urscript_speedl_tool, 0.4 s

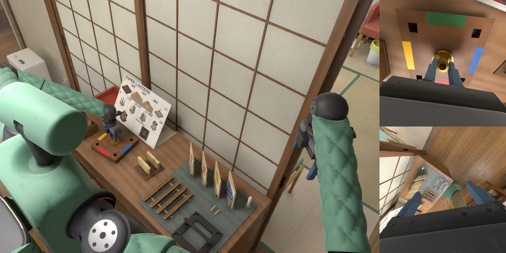R 372 712 570, 0 100 0, 9 0 -100, 110. L -398 1321 1190, 0 100 0, 75 0 -66, 27. Camera 1392, 3 71 70, 100 -4 0

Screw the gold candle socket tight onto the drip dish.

speedl(in_tool([0.000, 0.000, 0.000, 0.00, 0.00, 0.00]), a=5) # right
rq_move(0) # right
speedl(in_tool([0.000, 0.000, 0.000, 0.01, -0.02, 2.00]), a=5) # left
rq_move(212) # left
